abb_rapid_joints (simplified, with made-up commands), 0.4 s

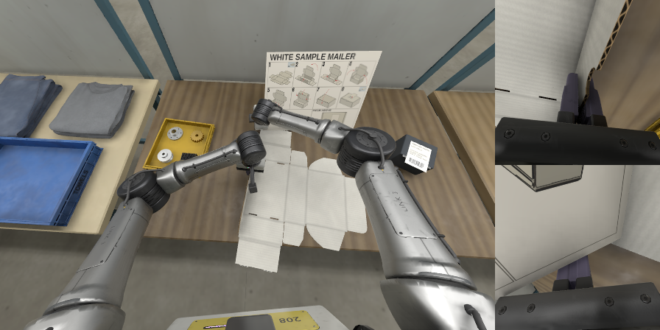R joints 75 16 -96 63 55 -56 -30, 709 -90 35, 50 1 -86, -86 -1 -50, 0. L joints 58 11 -74 95 59 -100 65, 459 -34 54, 0 -1 -100, 20 98 -1, 5. Torso joints 339. Base. Head -4 66. Camera 219 -4 645, 41 -3 -91, -7 -100 0
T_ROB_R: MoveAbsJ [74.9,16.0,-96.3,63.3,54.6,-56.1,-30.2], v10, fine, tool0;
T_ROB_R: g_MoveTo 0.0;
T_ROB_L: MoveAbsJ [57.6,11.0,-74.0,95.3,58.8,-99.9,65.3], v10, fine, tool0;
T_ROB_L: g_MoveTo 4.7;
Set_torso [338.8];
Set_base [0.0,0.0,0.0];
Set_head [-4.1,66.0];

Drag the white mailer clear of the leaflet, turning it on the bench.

T_ROB_R: MoveAbsJ [74.9,15.5,-96.2,63.4,54.3,-56.4,-29.8], v20, fine, tool0;
T_ROB_L: MoveAbsJ [58.0,10.8,-74.6,94.9,59.0,-99.9,62.7], v10, fine, tool0;
T_ROB_L: g_MoveTo 0.0;
Set_base [0.0,0.1,0.0];
